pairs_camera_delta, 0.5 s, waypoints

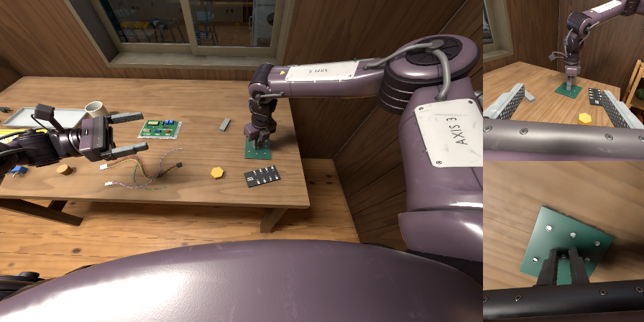R 67 -66 668, 0 54 84, 91 -35 23, 16. L -276 -83 438, 91 -27 32, 40 78 -48, 110. Camera 544, 0 -55 -84

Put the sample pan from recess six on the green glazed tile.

R: position x=+21 y=+4 z=-98 rotation rx=+20.1 ry=-8.0 rz=+5.3 | L: position x=+1 y=+0 z=-1 rotation rx=+0.1 ry=-0.1 rz=+0.0
